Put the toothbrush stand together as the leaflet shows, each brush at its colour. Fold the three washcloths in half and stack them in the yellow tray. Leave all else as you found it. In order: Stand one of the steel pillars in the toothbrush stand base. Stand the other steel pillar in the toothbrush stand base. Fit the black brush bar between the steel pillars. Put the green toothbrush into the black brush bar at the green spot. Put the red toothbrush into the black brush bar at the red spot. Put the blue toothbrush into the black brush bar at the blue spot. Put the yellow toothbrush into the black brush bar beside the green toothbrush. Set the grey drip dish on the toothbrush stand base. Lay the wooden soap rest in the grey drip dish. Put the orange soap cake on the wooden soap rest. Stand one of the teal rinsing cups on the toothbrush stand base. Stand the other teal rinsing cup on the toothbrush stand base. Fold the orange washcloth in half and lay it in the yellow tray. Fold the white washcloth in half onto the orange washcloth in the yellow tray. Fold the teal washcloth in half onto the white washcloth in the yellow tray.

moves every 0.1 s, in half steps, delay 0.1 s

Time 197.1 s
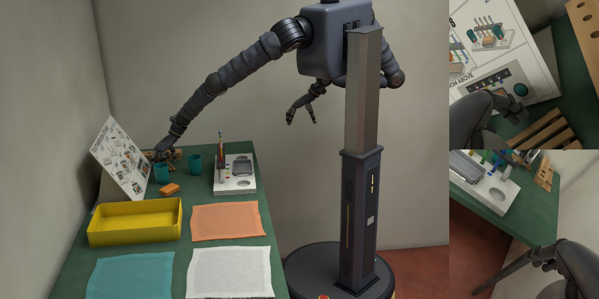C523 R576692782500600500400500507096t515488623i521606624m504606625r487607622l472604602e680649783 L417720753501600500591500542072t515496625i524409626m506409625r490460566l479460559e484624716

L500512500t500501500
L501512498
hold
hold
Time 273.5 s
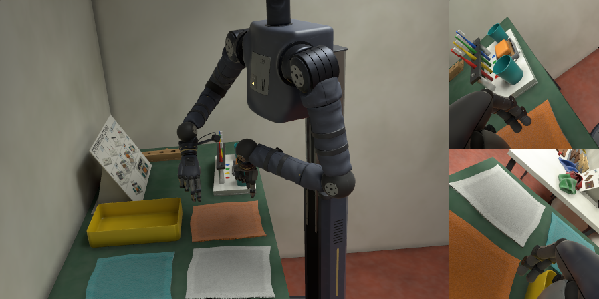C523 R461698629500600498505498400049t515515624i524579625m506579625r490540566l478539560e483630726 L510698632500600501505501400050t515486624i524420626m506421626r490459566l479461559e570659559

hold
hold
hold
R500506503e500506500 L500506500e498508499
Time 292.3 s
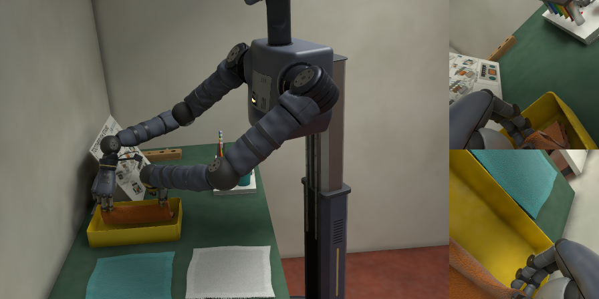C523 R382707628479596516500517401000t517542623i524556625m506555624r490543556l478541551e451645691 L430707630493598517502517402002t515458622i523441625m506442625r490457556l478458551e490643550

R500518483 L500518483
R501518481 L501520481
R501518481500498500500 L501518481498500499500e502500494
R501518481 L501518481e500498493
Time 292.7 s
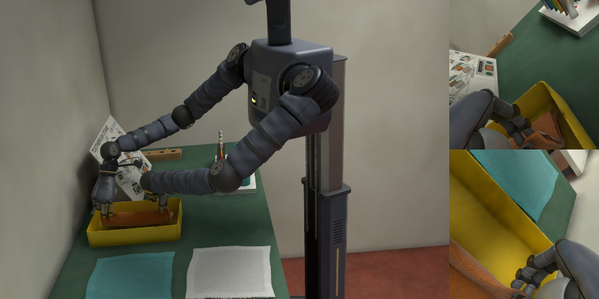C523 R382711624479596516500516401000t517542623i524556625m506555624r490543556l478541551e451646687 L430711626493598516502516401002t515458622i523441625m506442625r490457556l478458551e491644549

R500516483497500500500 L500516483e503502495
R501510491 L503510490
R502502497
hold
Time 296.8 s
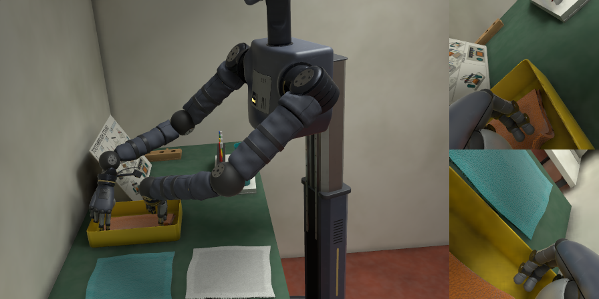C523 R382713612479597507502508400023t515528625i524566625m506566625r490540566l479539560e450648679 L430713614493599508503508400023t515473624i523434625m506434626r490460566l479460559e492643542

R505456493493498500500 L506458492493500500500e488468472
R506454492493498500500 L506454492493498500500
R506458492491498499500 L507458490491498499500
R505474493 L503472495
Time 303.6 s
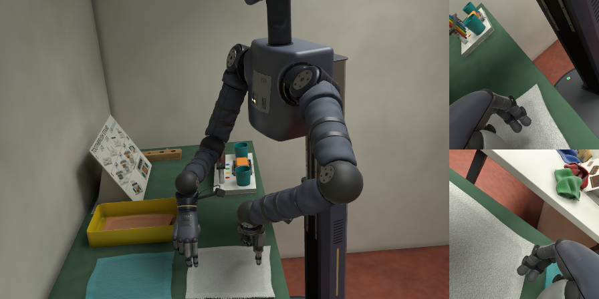C523 R463714556499600503496503400050t515514625i524579625m506579625r490540566l479539560e478668657 L511714554499600498496498400050t515485624i523421625m506420626r490460566l479460559e556622487

hold
hold
hold
hold
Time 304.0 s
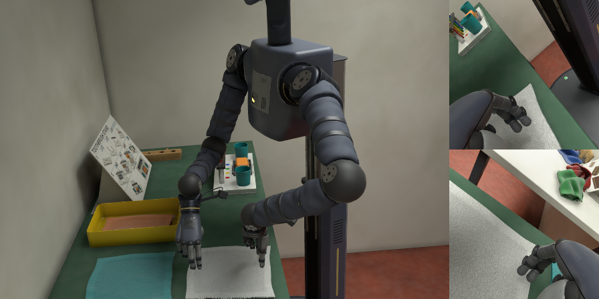C523 R464715556500600502496502400050t515514625i524579625m506579625r490540566l479539560e478668657 L513715554500600497496497400050t515485624i523421625m506420626r490460566l479460559e557622487

R500508500 L500508500
R500518500 L499518502
R500522500 L499522502
R500522500 L500522500
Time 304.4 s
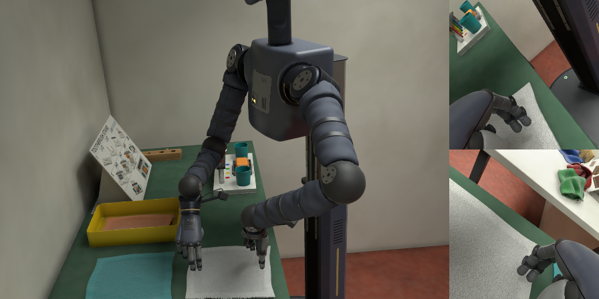C523 R464717556500600502496502400050t515514625i524579625m506579625r490540566l479539560e479668657 L512717554500600497496497400050t515485624i523421625m506420626r490460566l479460559e556624487

R500522500 L500522500
R500522500 L500520500
R500518500 L500516500
R500512500 L500512500
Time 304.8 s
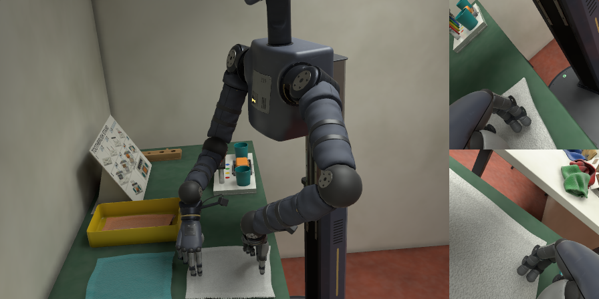C523 R464721556500600502496502400050t515514625i524579625m506579625r490540566l479539560e479668657 L512721554500600497496497400050t515485624i523421625m506420626r490460566l479460559e555626488

R500510500 L500510500
R502510501 L500510500
hold
hold
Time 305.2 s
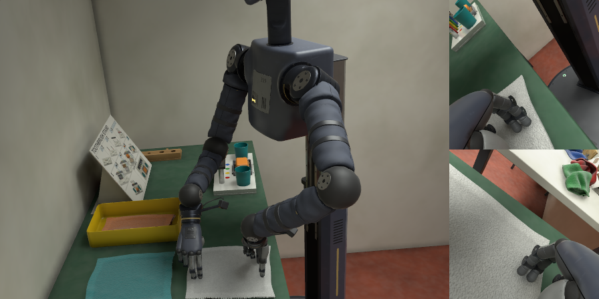C523 R464723556500600502496502400050t515514625i523579625m506579625r490540566l479539560e480668656 L512723554500600498496498400049t515486624i523422625m506421625r490460566l479460559e554627489

hold
Rt500506499i500495500m500496500 Lt500494500i500504500m500504500
hold
Rt500506500m500496500 Li500505500m500504500
Rt500504500i500495500m500495500 Lt500495500m500504500
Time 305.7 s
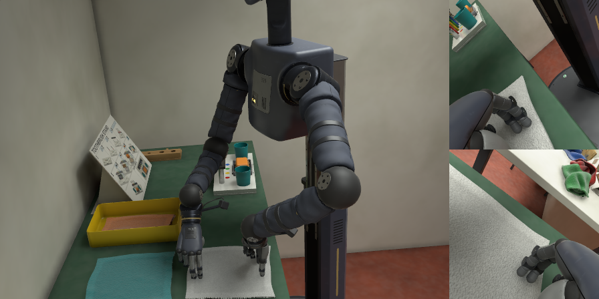C523 R464723556500600501496501400045t515517624i523577625m506578625r490540566l479539560e480668656 L512723554500600498496498400045t515482624i524423625m506423625r490460566l479460559e554627489

Rt500504500 L501506496i500505500m500504500
Ri500495500m500495500 Lt500496500m500505500
Rt500504500i500495500m500495500 Lt500495500i500505500
Ri500495500m500495500 Li500505500m500502500
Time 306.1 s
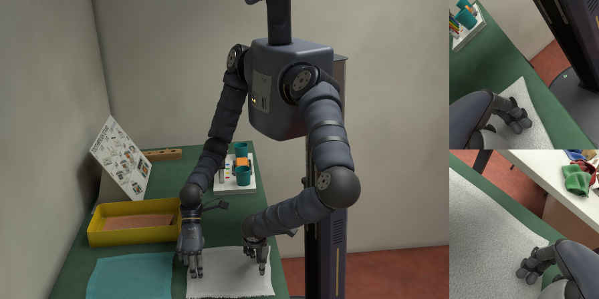C523 R464723556500600501496501400039t515521624i523574625m506575625r490540566l479539560e480668656 L512723554500600498496498400040t515479625i524424625m506424625r490460566l479460559e554627489

Rt500504500i500494500m500495500 Lt500495500i500506500m499500500
Rt500504500i500494500m500494500 Lt500495500i500501500
Rt500504500i500493500 Lt500495499
Rt500504500i500493499m500494499 Lt500494499
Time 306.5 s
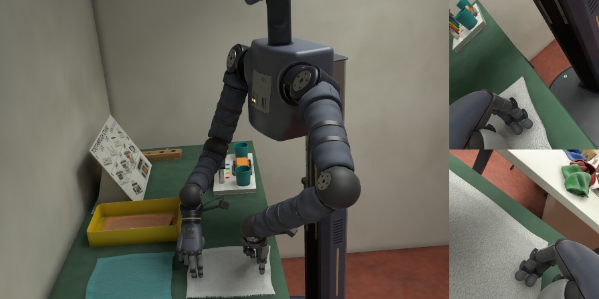C523 R464723555500600501496501400032t515524624i524570626m506572626r490540566l479539560e480668656 L512723554500600498496498400035t515474625i524424626m506424625r490460566l479460559e554627489

Rt500505500i500492499m500493499
Rt500505500i500492499
Rt500506500m500495500 Lt500497500
Rt500507500i500499500m500495500
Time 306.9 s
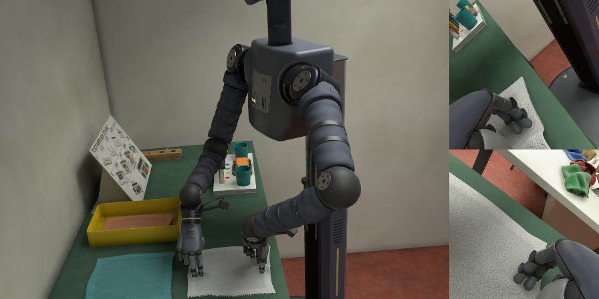C523 R464723555500600501496501400025t515526625i524566626m506566625r490540566l479539560e480668656 L512723554500600498496498400032t515470624i524424626m506423625r490460566l479460559e554627489

Rt500507499m500495500
Rt500504499m500494499 Lt500497500
Rm500493499
Rt501508498i499495499m500496498 Lt500496500
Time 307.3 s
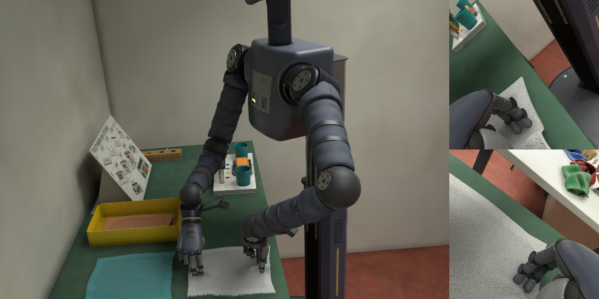C523 R464723556500600501496501400020t515529625i524565626m506563626r490540566l479539560e480668656 L512723554500600498496498400030t515469625i524424626m506423625r490460566l479460559e554627489

Rt501516496i499492498m500494497r500500498l500501498 Lt500496500
Rt502523492i498488496m499491495r500500497l501500497 Lt500495500
Rt502521492r500500497l501500497
Rt501515494i499492497m499494497r500500497l501501497 Lt500494499
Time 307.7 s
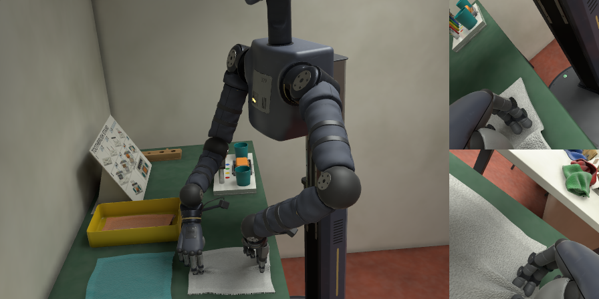C523 R465723556500600502496502400003t517540622i523559624m506558623r490540563l479539557e480668656 L512723554500600498496498400027t515466625i524424626m506423625r490460566l479460559e554627489

Rr500500497l501500497 Lt500494499
Rr500500497l500500498
Rm500494498r500500497l500500498 Lt501496500
Rl500500498 Lt501496500
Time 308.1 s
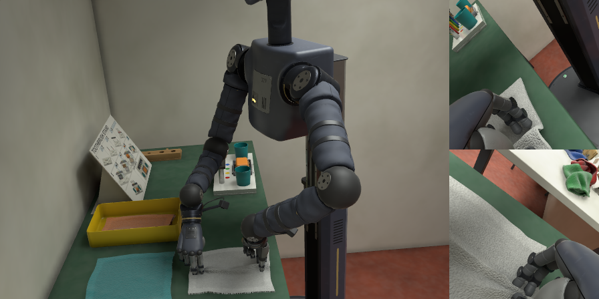C523 R465723556500600502496502400002t517541622i524559624m505557623r490540560l479539554e480668656 L512723554500600498496498400022t514461625i524424626m506423625r490460566l479460559e554627489

Rt500514495m500493498r500501497l500501498 Lt501496500
Ri498492498 Lt501493499
R497506500l500501499
Rt500515494i498491497m500493497r499501499l500501499
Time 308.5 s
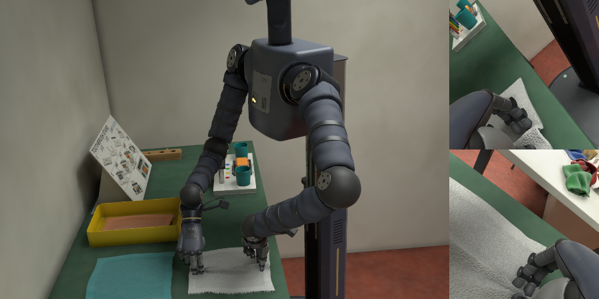C523 R465723556500600502496502400002t517540622i523558625m506557624r491541557l479541552e480668656 L512723554500600498496498400018t515457625i524424626m506423625r490460566l479460559e554627489

Ri499491497m500492497
Rr499501499l500501499
Rr500502499 Lt500498500
Lt500499499i500503500m500502500
Rt500516494 Lt501491496i500507499m500506499r500500498l500500499
Lt502483492i499511498m500510498r500500497l500500497
Ri498491497 Lt502483491i499512497m500510497
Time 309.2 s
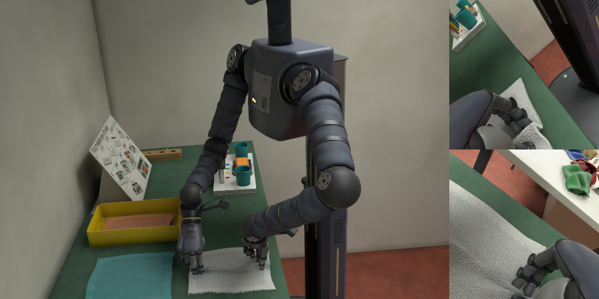C523 R465723556500600502496502400002t517540623i524558625m506557624r490543556l478542551e480668656 L512723554500600498496498400014t515453623i524424626m506424625r490460566l479460559e554627489

Lt502489495r500500497l501499498
Lt501492496i499510498m500506499r500500497l501499498
Lm500505499l501499498
Lr500500497l500500498
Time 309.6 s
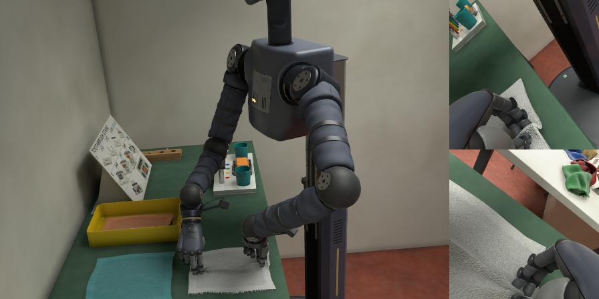C523 R465723556500600502496502400002t517540623i523558625m506557624r490543556l478542551e480668656 L512723554500600498496498400001t516445620i523427625m506429624r490460562l479460555e554627489

Ll500500498
Lr500499497l500500498
Lr500499497l500499498
hold
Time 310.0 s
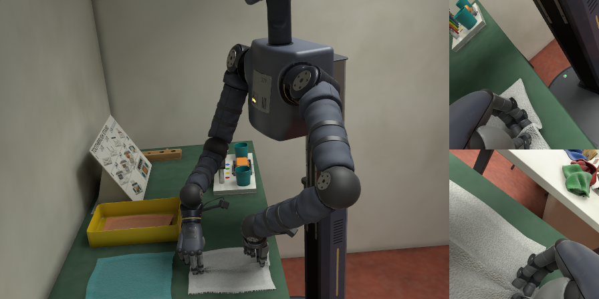C523 R465723556500600502496502400002t517540623i523558625m506557624r490543556l478542551e480668656 L512723554500600498496498400001t516445620i523427625m506429624r490459558l478459552e554627489

R497504500 L500502493r500499498l500499499
R497498500 L500496493
R497494500t500517493 L499492494r500499499
R497490500 L498488499m500506498r500498499
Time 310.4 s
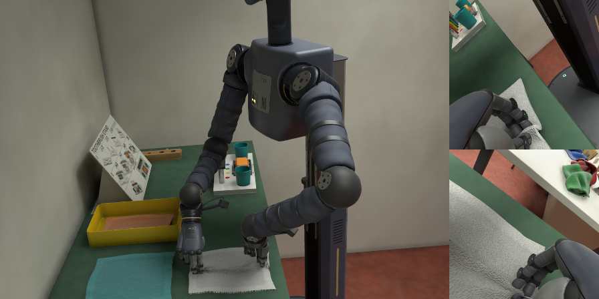C523 R464722556500600502496502400002t517540623i523558625m506557625r490543556l478542551e480668656 L512723553500600498496498400001t516445620i523429625m506429624r490458556l478458551e555627488

R499486502i499491497m500491496 L500486500
R499486502 L502486501
R499484502 L499484502t501491495
R498480499t500517493i498490497m499491496 L497480500
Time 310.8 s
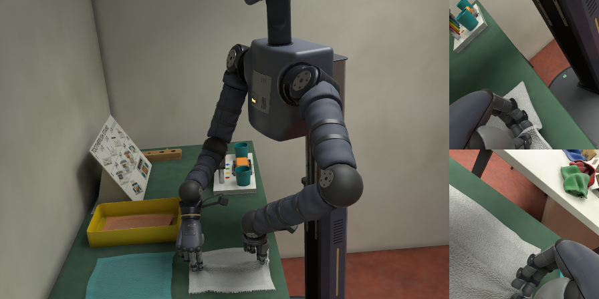C523 R464719556500600502496502400002t517540623i524558625m507557625r490543556l478542551e479668657 L512719554500600497496497400001t516445620i523429625m507429624r490457556l478458551e555625488

R498478499 L498478499e499484494
R500478500 L500478500
R499476502t500518493m499491496 L500478500
R497476500 L500478500
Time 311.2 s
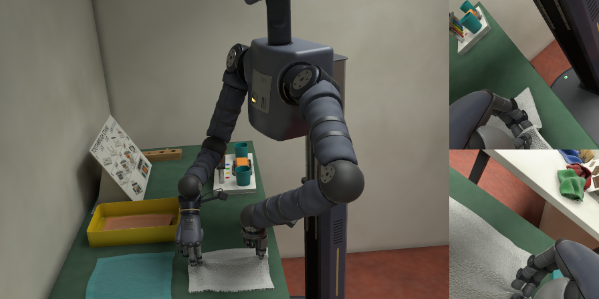C523 R464714556500600502496502400002t517540623i523557625m506557625r490543556l478542551e478668657 L512715554500600497496497400001t516445620i523429625m507430624r490457556l478458551e556622486

R497476500i498490496 L500476500503500500500
R500478500m500490496 L499476502
R500484500 L499482502
R500492500
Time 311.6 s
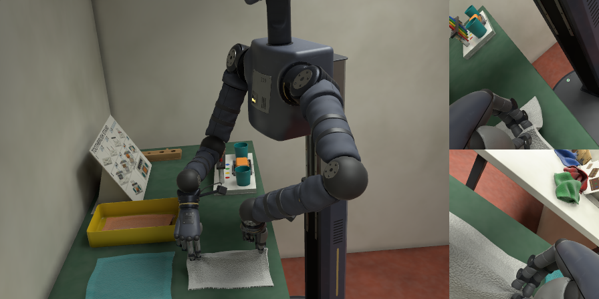C523 R464710556500600502496502400002t517540623i523557625m506556625r490543556l478542551e477667657 L512710554500600499496499400001t516445620i523429625m507430624r490457556l478458551e557620486

Rt500519492m499490495
R500500500
hold
R499494502 L500494500
R498482503 L498482499
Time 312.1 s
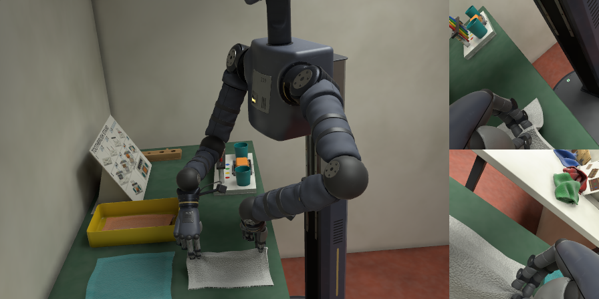C523 R464710556500600502496502400002t517540623i523557625m506556625r490543556l478542551e477667657 L512710554500600499496499400001t516445620i523429625m507430624r490457556l478458551e557620486

R498474503499500502500 L497474498
R498472503 L495472497
R498472503498500499500 L498472496
R496472502498500499500 L498472496
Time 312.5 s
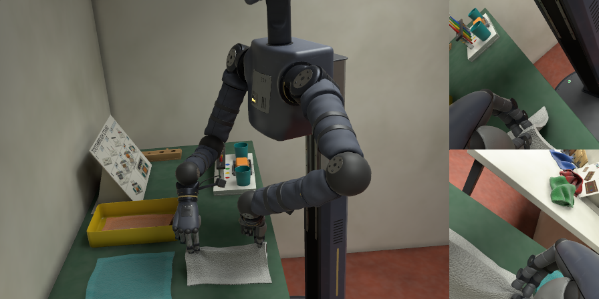C523 R463703557500600501496501400002t517540623i523557625m506556625r490543556l478542551e476666658 L511703553500600498496498400001t516445620i523429625m507430624r490457556l478458551e559616485

R495474504 L497474498503500500500
R497472505 L497474498
R497472505 L496472495t501491496
R498472503 L498472496
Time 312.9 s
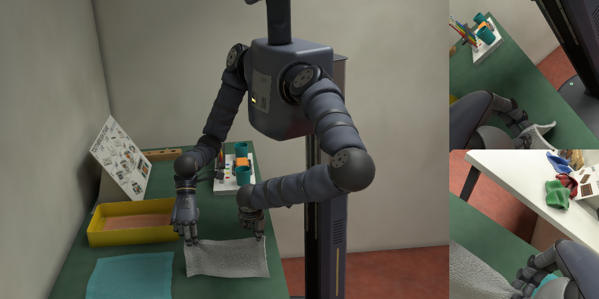C523 R462697557500600501496501400002t517540623i523557625m506556625r490543556l478542551e474666658 L510697552500600500496500400001t516445620i523429625m507430624r490457556l478458551e561614484

R497474505 L497474500
R493476507 L491478506i499509498
R489480509 L489478509
R487480508498498499500 L489478512
